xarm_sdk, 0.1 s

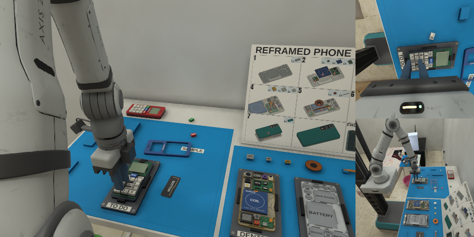R 392 121 50, 0 0 -100, 100 0 0, 18. Camera 0 -168 518, 80 27 -54, 29 -96 -6
arm.set_servo_cartesian([391.5, 121.1, 49.6, -179.8, 0.2, 90.0])
arm.set_gripper_position(139)

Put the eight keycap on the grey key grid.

arm.set_servo_cartesian([418.8, 156.8, 59.4, -179.8, 0.2, 82.0])
arm.set_gripper_position(174)
